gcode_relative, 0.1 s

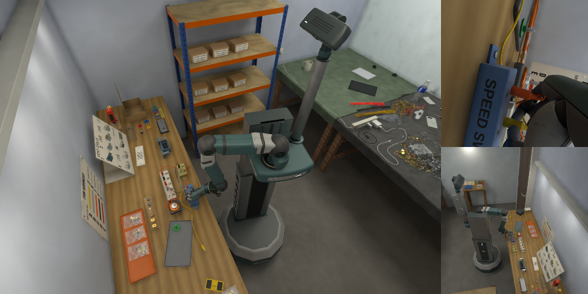R -34 -471 43, -63 -56 -53, 62 -78 9, 0, tips 15 37 106, 18 57 107, 6 45 63. Base. Camera 738 -422 1311, -65 13 -75, 20 98 0

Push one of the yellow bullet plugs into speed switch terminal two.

G91 G1 X0.0 Y-0.1 Z3.0 A0.0 B0.0 C0.0 S0.1
M100 (thumb) -1.0 -9.0 6.0
M100 (index) -1.0 9.0 6.0
M100 (middle) 0.0 -1.0 3.0
